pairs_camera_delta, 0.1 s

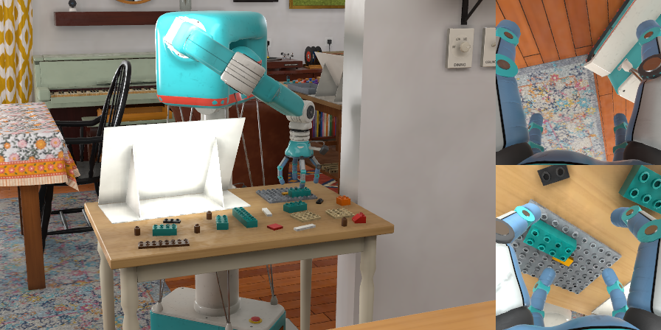R 155 47 2107, -1 97 22, -99 2 -14, 89, tips 0 -54 124, 48 0 124, 0 49 124, -48 0 123. L -95 209 2860, 5 98 17, 80 6 -59, 126, tips 0 73 123, 73 0 123, 0 -73 123, -73 0 123. Base. Camera 1339, 0 -97 -23

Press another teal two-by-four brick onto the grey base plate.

R: position x=-2 y=+2 z=-14 rotation rx=+0.0 ry=+3.4 rz=+0.8 grip=-16 thumb thumb_x=+0 thumb_y=+8 thumb_z=+0 index index_x=-11 index_y=+0 index_z=+0 middle middle_x=+0 middle_y=-11 middle_z=+0 ring ring_x=+12 ring_y=+0 ring_z=+0 | L: position x=+0 y=+0 z=+0 rotation rx=+0.0 ry=+0.0 rz=+0.1 | base forward=+0 left=+0 turn_left=+0.0
